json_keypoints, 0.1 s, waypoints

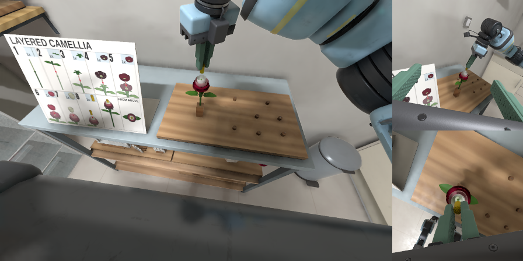R 555 37 244, 12 10 -99, 61 -79 0, 12. L 395 368 366, 64 -77 -7, -76 -64 7, 110. Base. Camera 210 10 447, 53 7 -85, 13 -99 0
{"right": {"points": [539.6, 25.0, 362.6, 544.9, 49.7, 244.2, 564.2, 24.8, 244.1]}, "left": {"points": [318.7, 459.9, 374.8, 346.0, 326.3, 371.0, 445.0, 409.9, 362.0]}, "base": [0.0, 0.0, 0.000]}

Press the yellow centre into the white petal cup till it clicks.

{"right": {"points": [537.4, 12.3, 362.2, 545.6, 35.7, 244.1, 561.5, 15.2, 244.0]}, "left": {"points": [318.7, 459.2, 375.0, 346.0, 325.6, 371.1, 445.1, 409.3, 362.2]}, "base": [1.3, 11.6, 0.000]}
